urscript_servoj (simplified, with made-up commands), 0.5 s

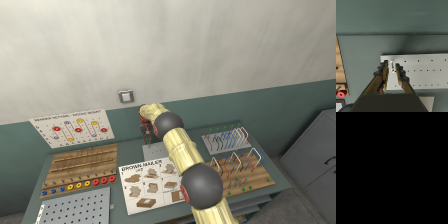R joints -9 57 18 52 0 53 9, 802 123 972, 0 0 -100, 0 -100 0, 22. Torso joints 399. Base. Camera 66 173 1897, 72 -19 -67, -25 -97 0
servoj([-0.1560, 1.0010, 0.3061, 0.9010, 0.0013, 0.9262, 0.1505])
rq_move(213)
set_torso([0.399])
set_base([0.000, 0.000, 0.0000])

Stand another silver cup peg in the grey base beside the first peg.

servoj([-0.1002, 0.8117, 0.3277, 1.0364, 0.0023, 0.9612, 0.0944])
set_base([0.000, 0.000, 0.0001])
